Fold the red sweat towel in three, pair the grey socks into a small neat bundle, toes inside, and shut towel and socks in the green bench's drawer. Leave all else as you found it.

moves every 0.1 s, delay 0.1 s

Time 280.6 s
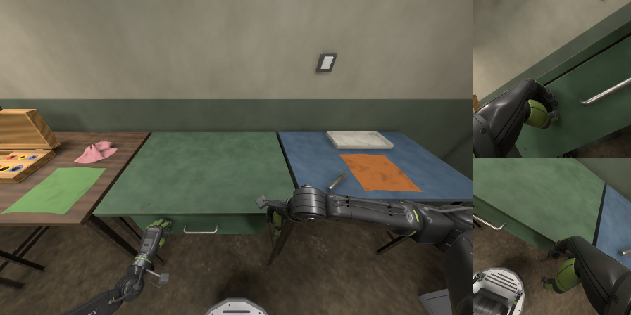C541 R527631312486595473500528596048t515515624i524578626m506578625r490540566l479539560e609578283 L423668325513567573501574433015t514469624i522438626m502439626r487441622l470438611e382606227 E500541

L493479457493501499500m502490499r501490499
L491479459491502499500i499497500
L490481465491502499500t501500500i500500499
L492486475493501499500
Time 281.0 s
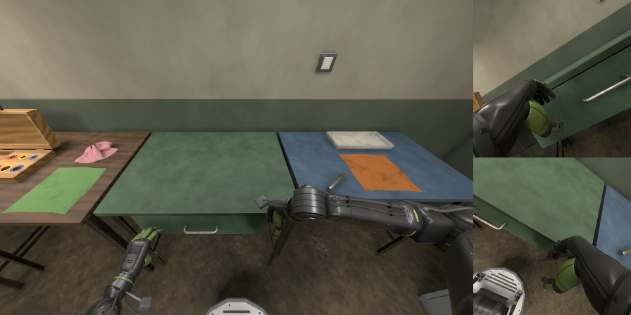C541 R527631313486595473500528596048t515515624i524578626m506578625r490540566l479539560e609578284 L421659308515573567501567426052t514487624i521419626m503421626r488421622l473419610e372590221 E500541

L496490484495501499500
L499495492l500499500
Lt500499500i499501500m501501499
hold
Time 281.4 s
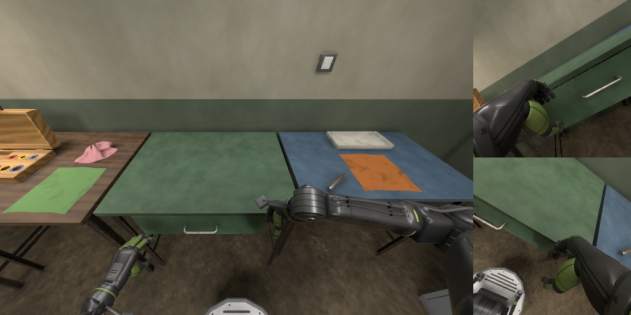C541 R527631313486595473500528596048t515515624i524578626m506578625r490540566l479539560e609578284 L419655300517578560500561421052t515487624i522420625m503420626r488420622l473419610e367578222 E500541

Lm501500500
hold
hold
hold
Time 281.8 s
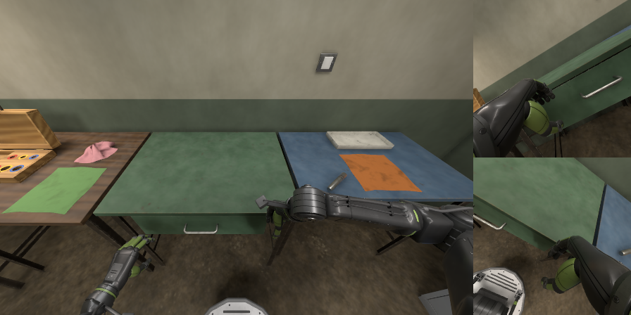C541 R527631313486595473500528596048t515515624i524578626m506578625r490540566l479539560e609578284 L419655300517578560500561421051t515486624i521421625m504420625r488420622l473418610e367578222 E500541

hold
hold
hold
hold
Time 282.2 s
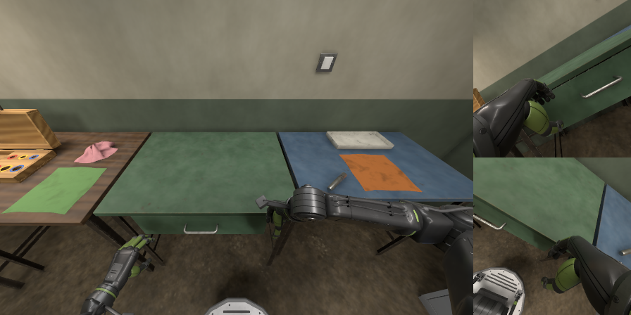C541 R527631313486595473500528596048t515515624i524578626m506578625r490540566l479539560e609578284 L419655300517578560500561421051t515486624i521421625m504420625r488420622l473418610e367578222 E500541

done
